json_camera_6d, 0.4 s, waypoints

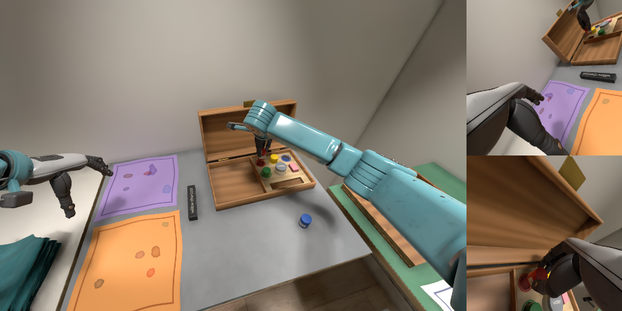R 106 -19 653, -1 73 69, 50 -59 63, 22, tips 15 27 125, 21 65 126, 4 65 125. L -343 84 425, 0 72 69, -19 68 -71, 96, tips 15 12 123, 21 -106 124, 4 -106 125. Base. Head -14 43. Camera 523, 0 -73 -69
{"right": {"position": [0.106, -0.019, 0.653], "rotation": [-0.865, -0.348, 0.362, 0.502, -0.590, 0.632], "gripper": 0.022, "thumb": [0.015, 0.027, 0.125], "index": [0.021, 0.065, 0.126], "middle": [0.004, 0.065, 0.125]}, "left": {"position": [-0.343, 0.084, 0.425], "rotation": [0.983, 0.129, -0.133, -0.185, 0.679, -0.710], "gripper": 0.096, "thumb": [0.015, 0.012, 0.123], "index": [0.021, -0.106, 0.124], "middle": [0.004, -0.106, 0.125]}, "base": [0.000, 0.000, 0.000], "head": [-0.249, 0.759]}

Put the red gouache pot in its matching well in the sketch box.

{"right": {"position": [0.107, -0.017, 0.656], "rotation": [-0.867, -0.346, 0.360, 0.499, -0.595, 0.630], "gripper": 0.008, "thumb": [0.017, 0.043, 0.120], "index": [0.021, 0.054, 0.123], "middle": [0.004, 0.060, 0.123]}, "left": {"position": [-0.342, 0.083, 0.426], "rotation": [0.982, 0.130, -0.134, -0.187, 0.678, -0.711], "gripper": 0.096, "thumb": [0.015, 0.012, 0.123], "index": [0.021, -0.106, 0.124], "middle": [0.004, -0.106, 0.125]}, "base": [0.000, 0.000, 0.000], "head": [-0.250, 0.759]}
